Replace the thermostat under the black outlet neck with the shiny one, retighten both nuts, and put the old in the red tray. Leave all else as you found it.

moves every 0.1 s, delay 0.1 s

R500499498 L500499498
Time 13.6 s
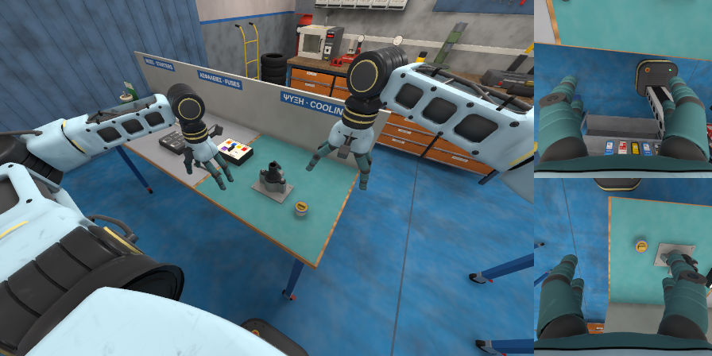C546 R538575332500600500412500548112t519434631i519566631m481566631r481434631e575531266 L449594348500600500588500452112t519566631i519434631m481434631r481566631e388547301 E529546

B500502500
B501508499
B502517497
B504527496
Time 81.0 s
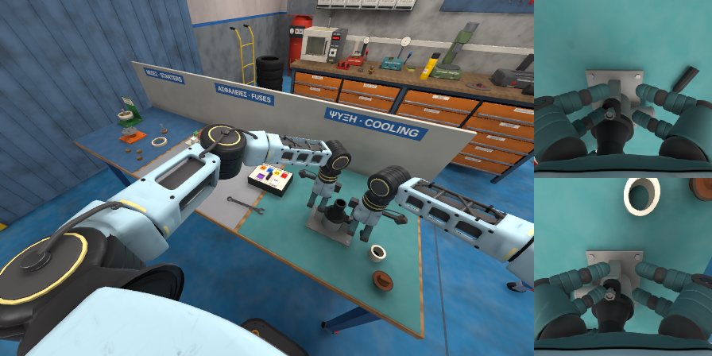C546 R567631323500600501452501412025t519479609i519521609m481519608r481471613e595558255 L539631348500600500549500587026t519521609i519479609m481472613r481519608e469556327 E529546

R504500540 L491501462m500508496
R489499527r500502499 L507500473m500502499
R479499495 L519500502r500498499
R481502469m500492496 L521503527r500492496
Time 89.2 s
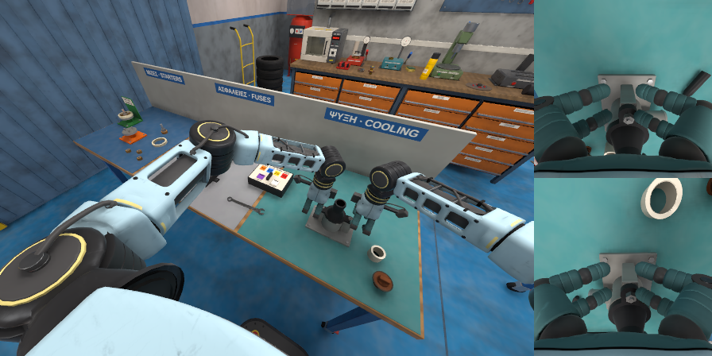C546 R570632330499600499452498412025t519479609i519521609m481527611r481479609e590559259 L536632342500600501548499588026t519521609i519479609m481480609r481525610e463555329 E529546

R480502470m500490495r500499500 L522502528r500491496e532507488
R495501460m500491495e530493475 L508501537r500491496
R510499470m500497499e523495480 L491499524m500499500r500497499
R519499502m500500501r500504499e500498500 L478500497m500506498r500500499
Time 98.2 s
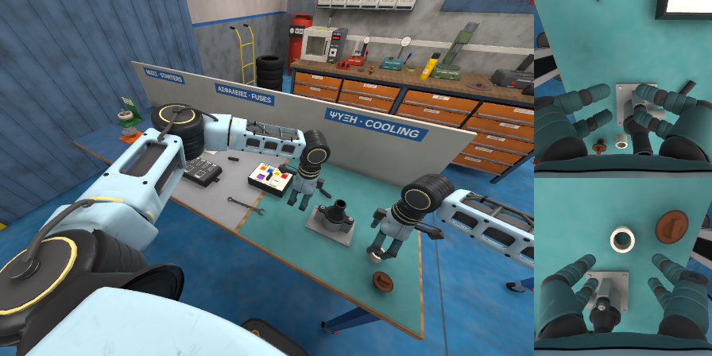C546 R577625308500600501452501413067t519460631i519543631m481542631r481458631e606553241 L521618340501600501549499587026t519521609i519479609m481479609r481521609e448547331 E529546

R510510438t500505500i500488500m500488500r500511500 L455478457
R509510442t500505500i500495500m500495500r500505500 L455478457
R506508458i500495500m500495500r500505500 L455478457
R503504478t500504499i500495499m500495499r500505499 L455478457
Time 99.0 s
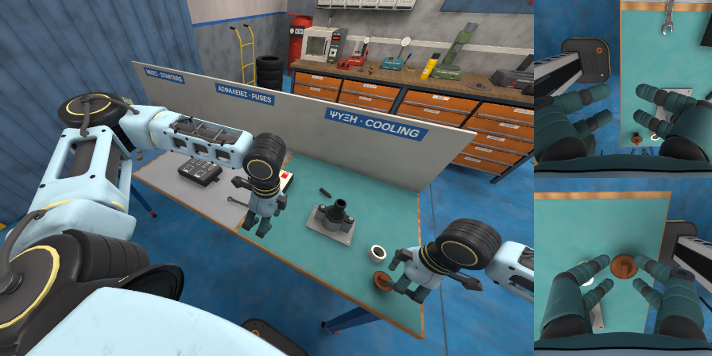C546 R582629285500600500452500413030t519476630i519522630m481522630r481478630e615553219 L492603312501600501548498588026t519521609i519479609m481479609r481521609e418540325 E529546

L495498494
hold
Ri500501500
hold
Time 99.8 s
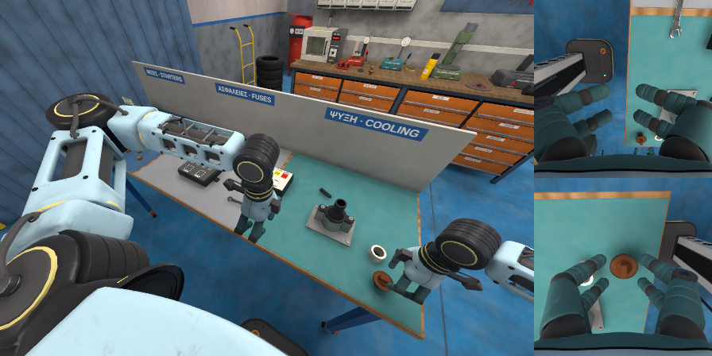C546 R582629285500600500452500413041t519471631i519529631m481529631r481472631e615553220 L489602310500600500548500588026t519521609i519479609m481479609r481521609e415540324 E529546

hold
R499507498500501500500
R499514498500503500500
R500518498
R500516498
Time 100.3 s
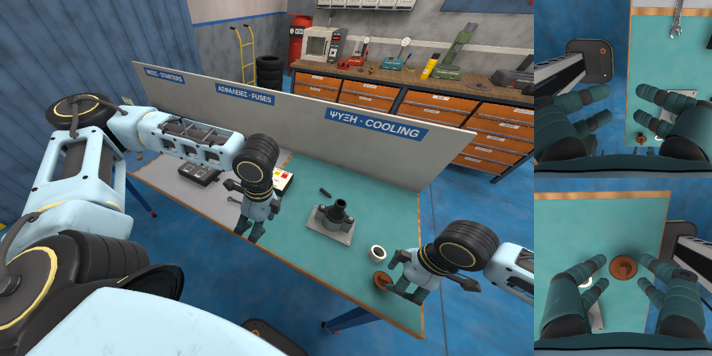C546 R582631285500600500451500413041t519471631i519529631m481529631r481472631e615554220 L489602309500600500548500588026t519521609i519479609m481479609r481521609e414540324 E529546

R500513498
R499511499
R499507499
hold
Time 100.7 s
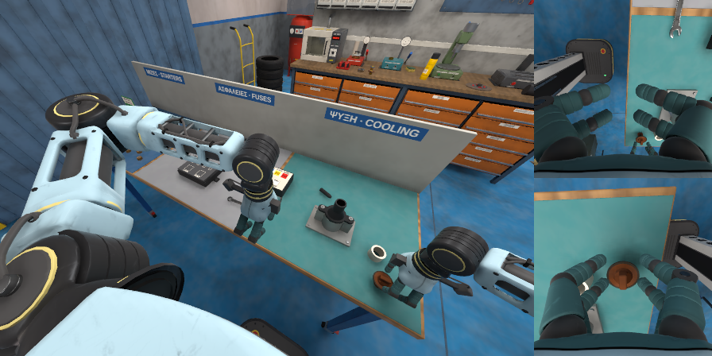C546 R582636284500600500449500414041t519471631i519529631m481529631r481472631e615556220 L489602309500600500548500588026t519521609i519479609m481479609r481521609e414540324 E529546

hold
hold
Rm500492500r500507500
Rm500486499r500514499
Rm500480495r500520495
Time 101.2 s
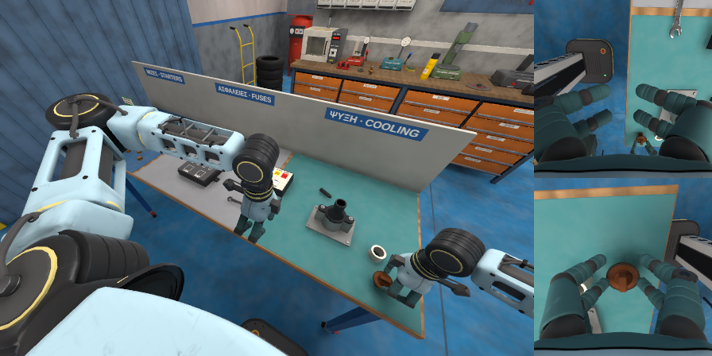C546 R582637285500600500449500414041t519471631i519529631m481525631r481475631e615556220 L489602309500600500548500588026t519521609i519479609m481479609r481521609e414540324 E529546

Rm500481494r500519494
Rm500481492r500519492
Rm500482491r500518491
Rm500482491
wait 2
E492499
E470497
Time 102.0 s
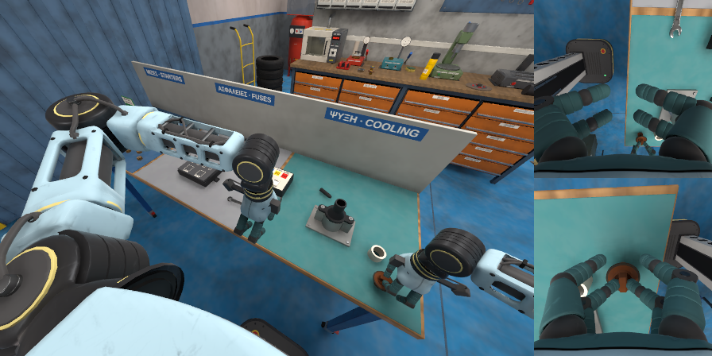C546 R582637285500600500449500414041t519471631i519529631m481511628r481489628e615556220 L489602309500600500548500588026t519521609i519479609m481479609r481521609e414540324 E529546

E438493
E403490
E376487
E361485
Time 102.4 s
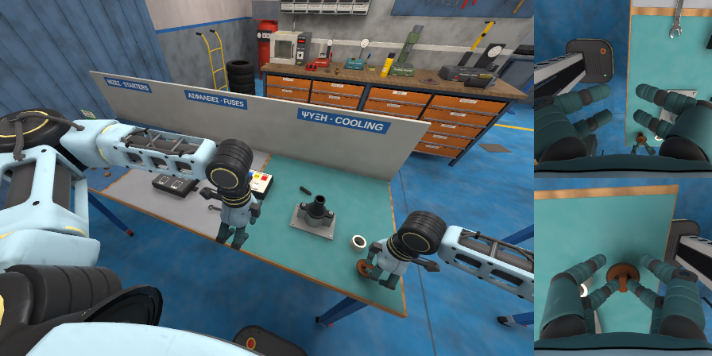C545 R573637296500600500462500408041t519471631i519529631m481511628r481489628e615557237 L478602308500600500535500594026t519521609i519479609m481479609r481521609e402540311 E521545

E361485
E377487
E406490
E443494
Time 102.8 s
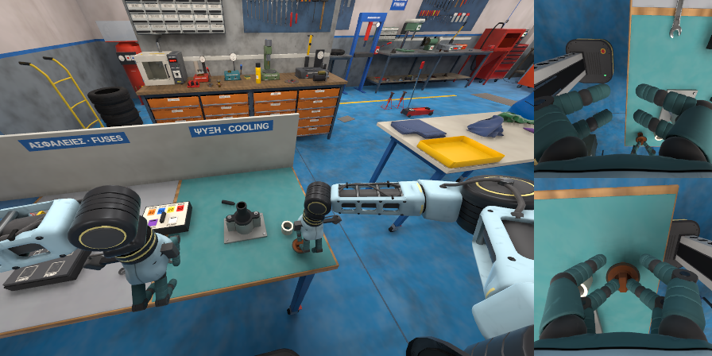C541 R520639329500600500523500403041t519471631i519529631m481511628r481489628e589558305 L436603283500600500474500597026t519521609i519479609m481479609r481521609e372541242 E486541

hold
hold
hold
hold
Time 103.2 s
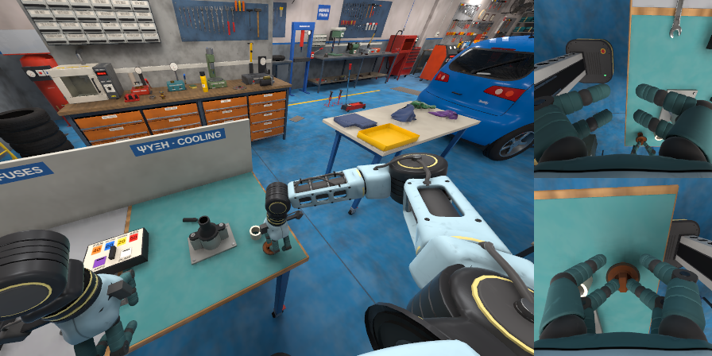C540 R501639332500600500541500409041t519471631i519529631m481511628r481489628e572558322 L427604271500600500456500590026t519521609i519479609m481479609r481521609e372542218 E474540

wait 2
R500490499
R500478499
R500460499
R501447498e508480498
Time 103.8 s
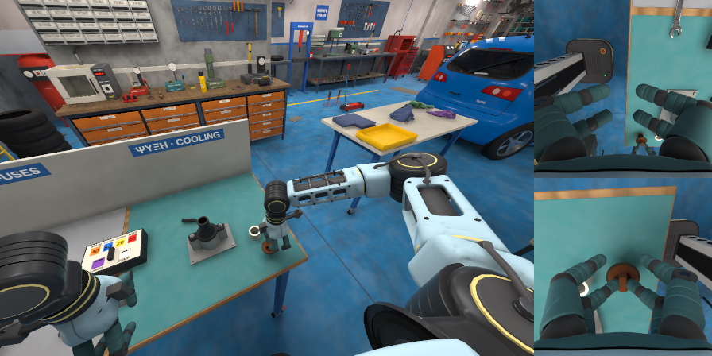C540 R500636332500600500541500409041t519471631i519529631m481511628r481489628e572557322 L427604271500600500456500590026t519521609i519479609m481479609r481521609e372542217 E474540

R501440497e507478497
R501439494500501500500e508478496
R502447488500506500500e507482496
R502457481500512500500
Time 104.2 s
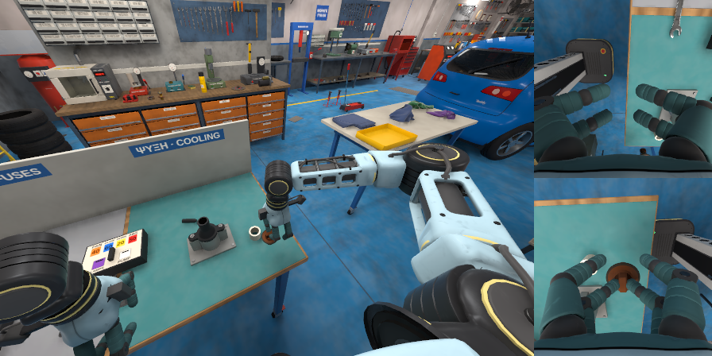C540 R500618331500600500541500409041t519471631i519529631m481511628r481489628e575551321 L427604271500600500456500590026t519521609i519479609m481479609r481521609e372542218 E474540

R503467473499518500500
R504475468499522500500
R505479464499524499500
R505480463499524499500
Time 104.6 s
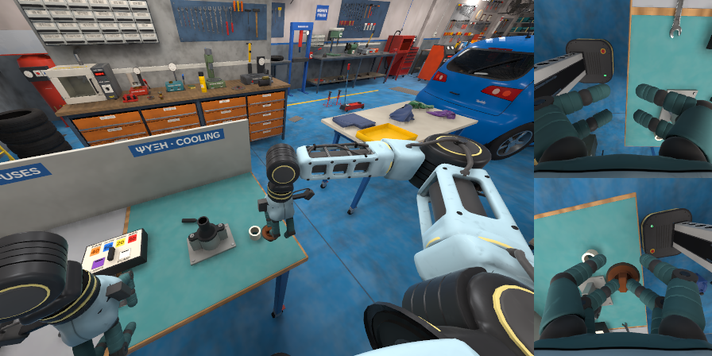C540 R501605324499600500525501403041t519471631i519529631m481511628r481489628e578547319 L427604271500600500456500590026t519521609i519479609m481479609r481521609e372542218 E474540

R505481462499524499500
R504482464499523500500
R503488474500517500500
R502493486
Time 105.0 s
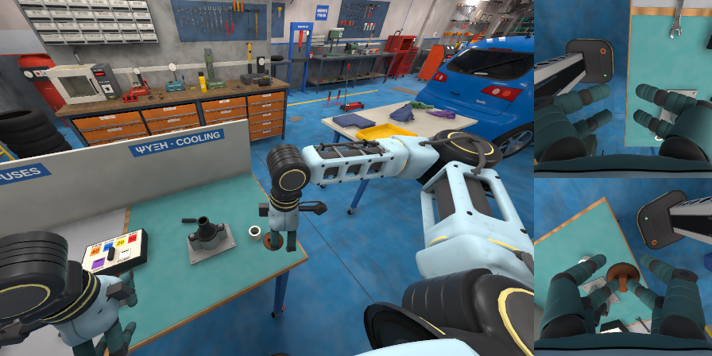C540 R503599312500600500497500400041t519471631i519529631m481511628r481489628e579544318 L427604271500600500456500590026t519521609i519479609m481479609r481521609e372542218 E474540

hold
hold
R500500499499500500500
hold
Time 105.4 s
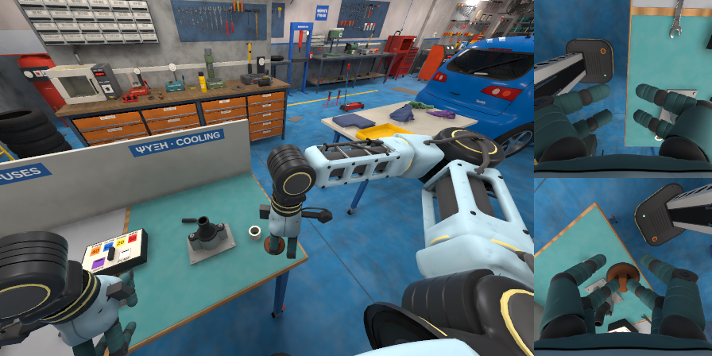C540 R503597309500600501489501401041t519471631i519529631m481511628r481489628e579544318 L427604271500600500456500590026t519521609i519479609m481479609r481521609e372542218 E474540

B499495501
B496486504
B494476507
B491466510
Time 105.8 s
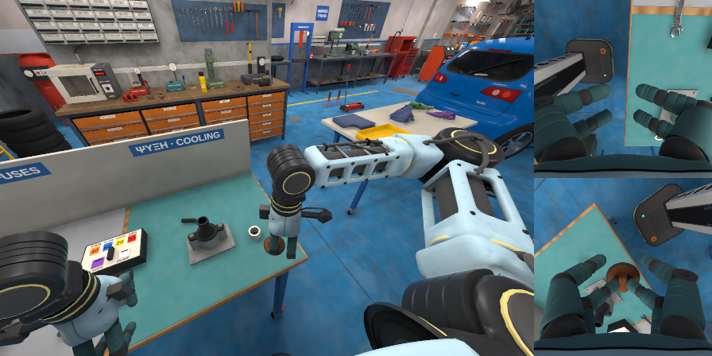C540 R504597309501600500489500401041t519471631i519529631m481511628r481489628e581544319 L427604271500600500456500590026t519521609i519479609m481479609r481521609e374542218 E474540

L506498500 B489457512
B487449515
B486443516
B485438518
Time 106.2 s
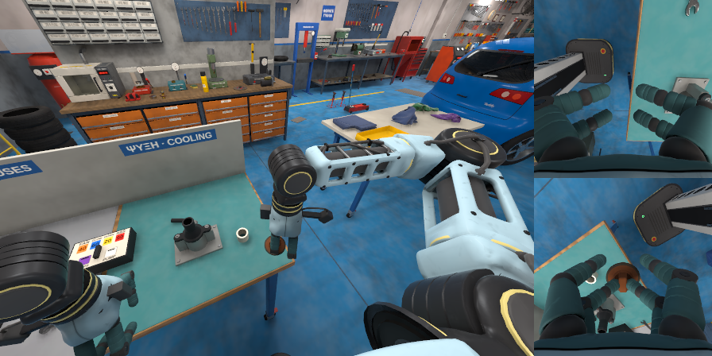C540 R504597309500600500489500401041t519471631i519529631m481511628r481489628e580544318 L427604271500600500456500590026t519521609i519479609m481479609r481521609e373542218 E474540

B484435519
B484434519
B484434519
B484435518
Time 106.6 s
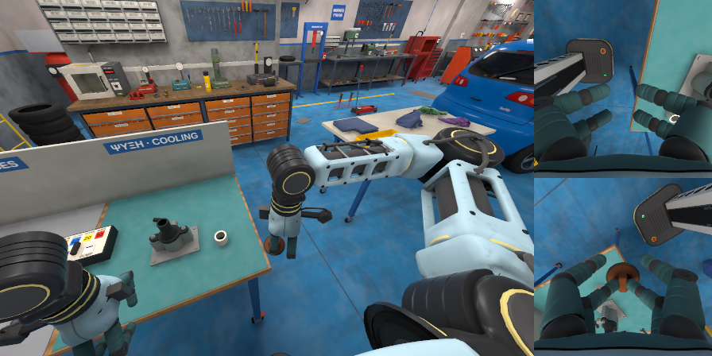C540 R503597309500600500489500401041t519471631i519529631m481511628r481489628e579544318 L427604271500600500456500590026t519521609i519479609m481479609r481521609e372542218 E474540

B485439518
B486444516
B488450515
B489458512
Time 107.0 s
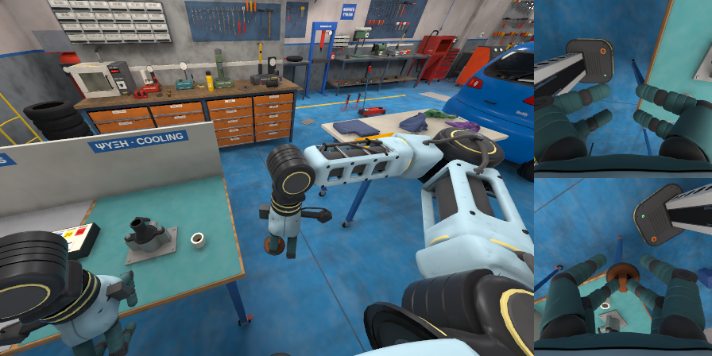C540 R503597309500600500489500401041t519471631i519529631m481511628r481489628e578544318 L426604271499600500456499590026t519521609i519479609m481479609r481521609e371542218 E474540

B492467510
R498499498 B494477506
B497486504
B498494503
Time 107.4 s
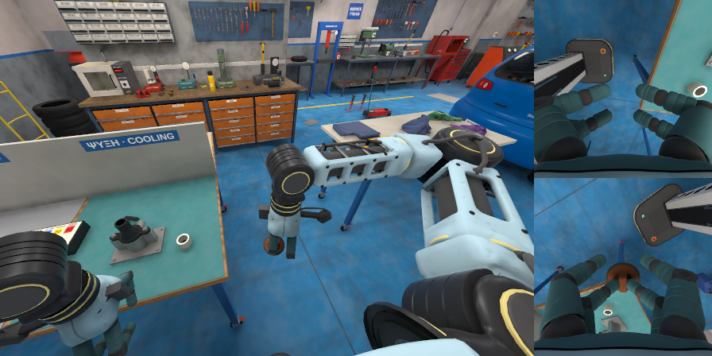C540 R502597308500600500489500401041t519471631i519529631m481511628r481489628e577544318 L426604271499600500456499590026t519521609i519479609m481479609r481521609e371542217 E474540

B499493509
B499485518
B498473529
B498464539
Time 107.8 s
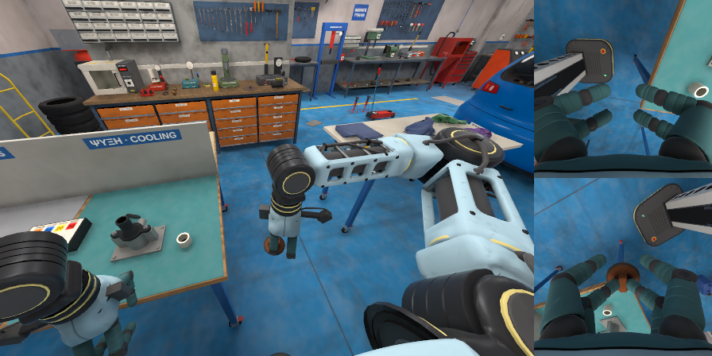C540 R504597309501600500489500401041t519471631i519529631m481511628r481489628e581544319 L427604271500600500456500590026t519521609i519479609m481479609r481521609e374542218 E474540

B498456548
B498449556
B497443563
B498439568
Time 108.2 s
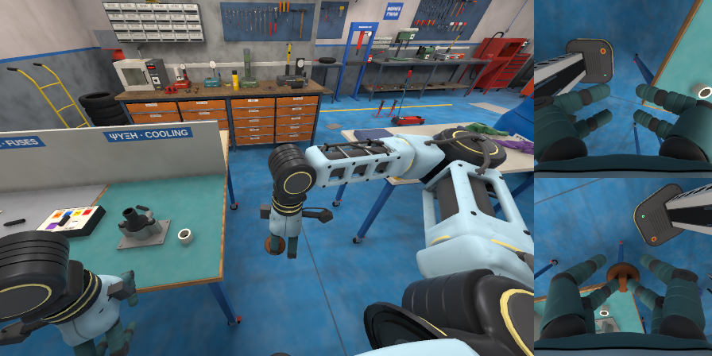C540 R503597309500600500489500401041t519471631i519529631m481511628r481489628e579544318 L427604271500600500456499590026t519521609i519479609m481479609r481521609e372542218 E474540

B498436571
B498433573
B498433574
B499434573
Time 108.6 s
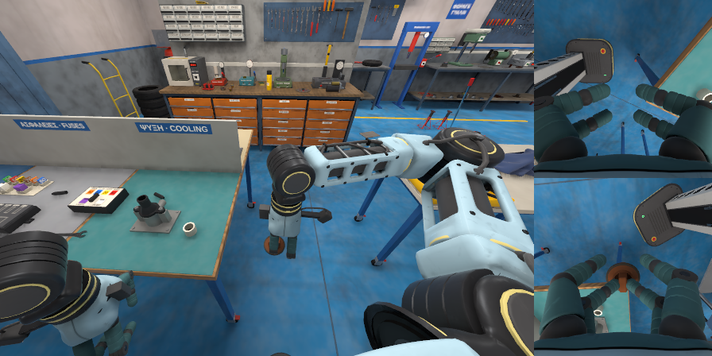C540 R503597309500600500489500401041t519471631i519529631m481511628r481489628e579544319 L427604271500600500456500590026t519521609i519479609m481479609r481521609e372542218 E474540

B498437570
B498440566
B498446561
B498452554
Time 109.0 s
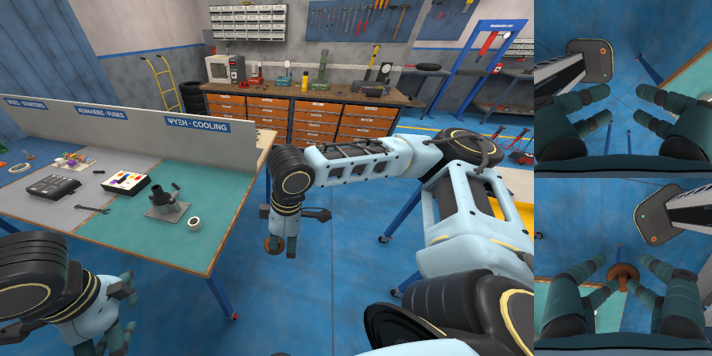C540 R503597309500600500489500401041t519471631i519529631m481511628r481489628e578544318 L427604271500600500456500590026t519521609i519479609m481479609r481521609e372542218 E474540

B498460545
B498468535
B498477525
B499486515
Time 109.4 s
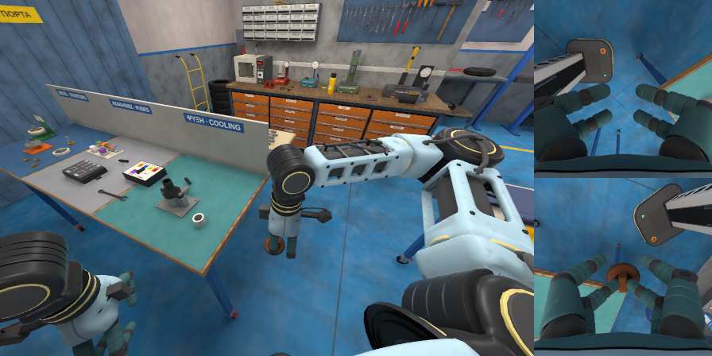C540 R503597309500600500489500401041t519471631i519529631m481511628r481489628e578544318 L426604271499600500456500590026t519521609i519479609m481479609r481521609e371542217 E474540

B500494507
B501493508
B501485516
B502475527
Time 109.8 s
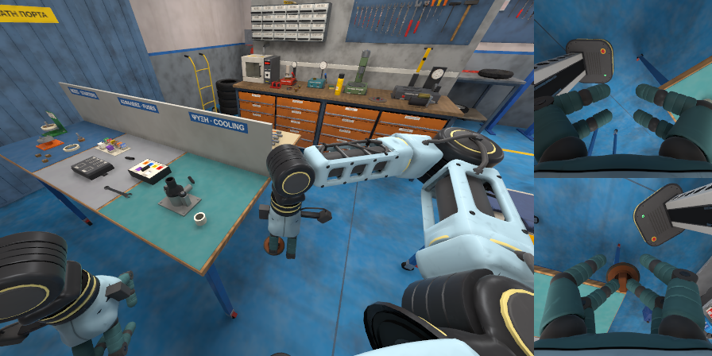C540 R503597309500600500489500401041t519471631i519529631m481511628r481489628e579544319 L427604271500600500456500590026t519521609i519479609m481479609r481521609e372542218 E474540

B503466536
B505457544
B506449552
B507444559
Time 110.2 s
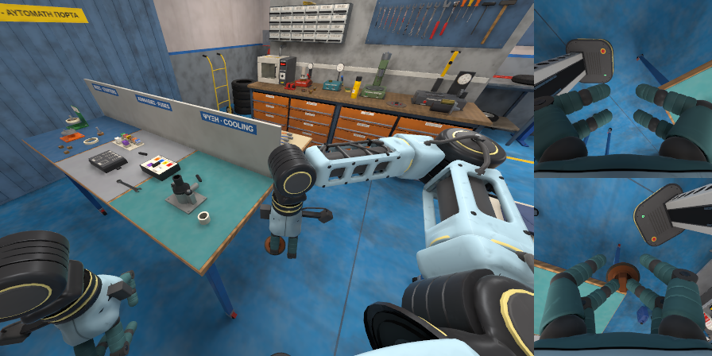C540 R504597309500600500489500401041t519471631i519529631m481511628r481489628e580544319 L427604271500600500456499590026t519521609i519479609m481479609r481521609e373542219 E474540

B507440564
B508437567
B509434570
B509433571
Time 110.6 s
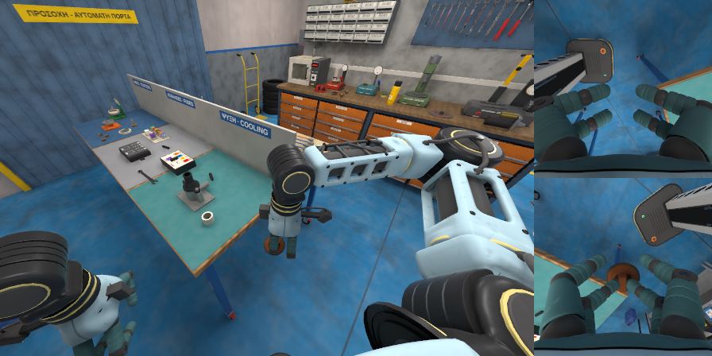C540 R503597309500600500489500401041t519471631i519529631m481511628r481489628e579544319 L427604271500600500456500590026t519521609i519479609m481479609r481521609e372542218 E474540

B509434570
B508436567
B508439564
B507444559
